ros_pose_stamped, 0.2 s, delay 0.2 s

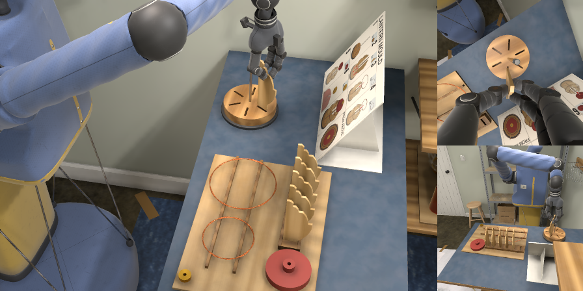R 691 251 193, 4 7 -100, 49 87 8, 0, tips 0 -13 176, 15 9 178, -15 9 178. Base. Camera 962 -1165 1353, -20 67 -71, 96 27 -1
pose: {position: {x: 0.6909, y: 0.2515, z: 0.1925}, orientation: {x: 0.255, y: 0.966, z: 0.039, w: 0.008}}
gripper: {position: 0.0000}
thumb: {thumb_x: 0.0000, thumb_y: -0.0127, thumb_z: 0.1757}
index: {index_x: 0.0152, index_y: 0.0094, index_z: 0.1777}
middle: {middle_x: -0.0152, middle_y: 0.0094, middle_z: 0.1777}
base: {forward: 0.0000, left: 0.0000, turn_left: 0.000}

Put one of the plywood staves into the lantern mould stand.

pose: {position: {x: 0.6888, y: 0.2544, z: 0.1878}, orientation: {x: 0.255, y: 0.966, z: 0.039, w: 0.008}}
thumb: {thumb_x: 0.0000, thumb_y: 0.0122, thumb_z: 0.1621}
index: {index_x: 0.0152, index_y: -0.0096, index_z: 0.1680}
middle: {middle_x: -0.0152, middle_y: -0.0097, middle_z: 0.1680}
base: {forward: -0.0001, left: 0.0001, turn_left: 0.000}
